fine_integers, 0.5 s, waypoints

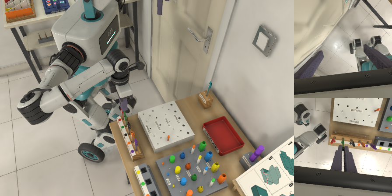R 330 -298 169, 0 0 -100, 66 -75 0, 6. L 316 307 285, 0 0 -100, 0 -100 0, 128. Base. Camera 618 -839 988, -20 59 -78, 95 33 0
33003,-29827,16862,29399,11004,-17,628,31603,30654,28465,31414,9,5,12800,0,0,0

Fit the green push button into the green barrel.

32843,-29987,15370,29366,11201,-12,29,31599,30739,28490,31423,5,-1,12800,9,8,3
